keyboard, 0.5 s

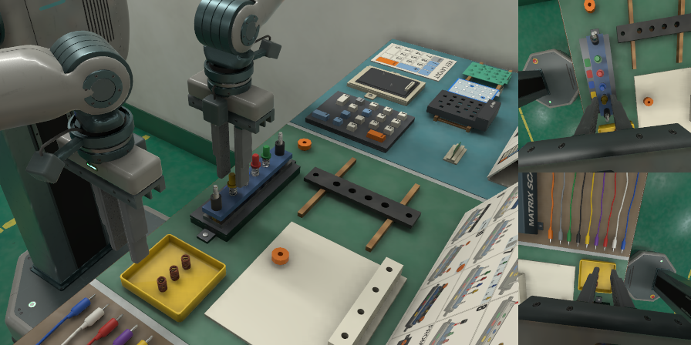R -174 511 471, 0 100 0, -81 0 59, 28. L -42 534 652, 0 100 0, 80 0 -59, 28. Base. Camera 622, 0 63 77, 100 0 0

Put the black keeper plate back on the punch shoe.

L> d45 r13 w5 e17
